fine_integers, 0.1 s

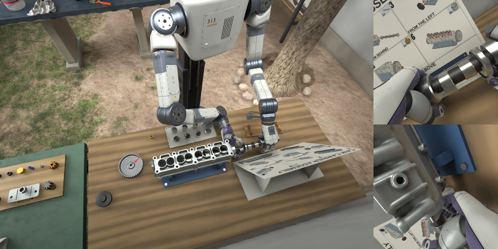R 532 -58 104, 88 17 44, 47 -30 -83, 57, tips 15 11 124, 21 83 126, 4 83 125, -12 84 122, -27 86 109. L 558 74 51, 12 -13 -98, -98 16 -14, 15, tips 15 -29 124, 21 -67 126, 4 -51 125, -12 -55 121, -28 -55 109. Base. Camera 721 -444 950, -44 22 -87, 44 90 1
53176,-5777,10376,-11066,5943,-15667,5748,1489,1059,12413,2083,8284,12566,398,8331,12517,-1239,8401,12198,-2724,8585,10905,55796,7376,5053,-20125,23788,-2783,1526,1511,-2875,12424,2098,-6694,12552,425,-5110,12511,-1207,-5525,12129,-2782,-5459,10944,0,0,0

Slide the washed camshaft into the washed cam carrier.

53179,-5776,10378,-11065,5942,-15667,5721,1486,1049,12413,2066,8241,12516,394,8342,12517,-1235,8408,12195,-2725,8580,10908,55796,7377,5046,-20131,23794,-2791,0,1686,-4738,11866,2098,-5640,12268,424,-4913,12340,-1206,-5473,12125,-2704,-5725,10868,0,-9,1
